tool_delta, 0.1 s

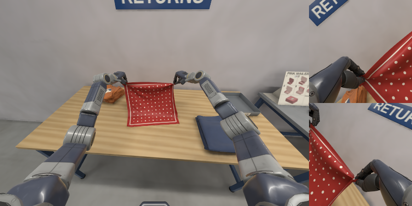R 159 389 699, -23 87 44, -41 -50 76, 0, tips 17 41 124, 24 48 125, 6 47 125, -10 43 56, -22 42 51. L -221 389 697, 12 87 48, -21 50 -84, 0, tips 14 -41 124, 24 -48 125, 6 -47 125, -10 -43 56, -22 -42 51. Base. Head 0 40. Camera 1465, 0 65 76, 100 0 0

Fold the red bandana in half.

R497501506499500500501t503540476i492480489m497480486r500500500l500500500 L501502504502500499500t506460476i492520489m497520487r499500500l501501500 B500500500
